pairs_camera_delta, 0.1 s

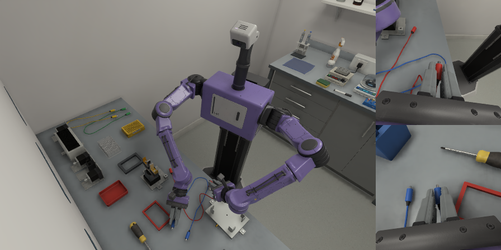R -64 439 1036, -19 98 -6, -97 -18 16, 14. L 118 279 1082, -39 -10 92, 89 -30 35, 13. Base. Camera 1933, 3 -72 -69

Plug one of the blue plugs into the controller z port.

R: position x=-2 y=-55 z=-43 rotation rx=+0.0 ry=+1.4 rz=+1.4 grip=-14 | L: position x=+0 y=+0 z=+0 rotation rx=-0.1 ry=+0.0 rz=+0.0 grip=-13 | base forward=+0 left=+0 turn_left=+0.0
